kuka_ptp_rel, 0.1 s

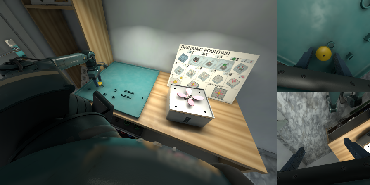R joints -4 118 34 124 -50 96 -134, 295 -294 320, 0 0 -100, 0 100 0, 110. L joints 116 103 -126 80 -94 79 -67, 277 655 30, 0 0 -100, -72 -69 0, 58. Torso joints 354. Base. Head 43 46. Camera 88 56 483, 51 48 -71, 69 -73 0

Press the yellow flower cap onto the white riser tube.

R: PTP_REL {A1 0.01, A2 0.04, A3 0.04, A4 -0.07, A5 0.06, A6 0.05, A7 -0.03}
L: PTP_REL {A1 0.16, A2 0.05, A3 0.00, A4 0.03, A5 -0.08, A6 0.15, A7 0.00}
